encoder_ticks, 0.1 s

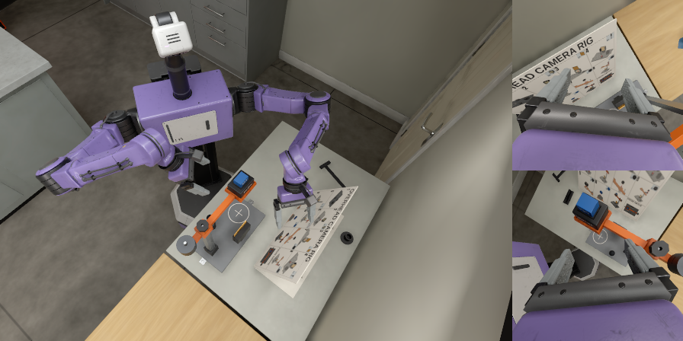R joints 113 38 109 104 88 101 -29, 411 -13 408, 12 52 -85, 96 -27 -3, 94. L joints 116 49 88 93 59 97 8, 610 217 341, 53 -7 -84, -14 -99 -1, 94. Torso joints 766. Base. Camera 812 -30 1166, -43 20 -88, 34 94 5
3339,2477,3286,3235,3052,3195,1721,94,3366,2604,3052,3110,2716,3154,2139,94,766,0,0,2048

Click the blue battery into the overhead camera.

3371,2518,3278,3294,3016,3209,1854,94,3367,2604,3052,3110,2716,3155,2140,94,766,0,0,2048
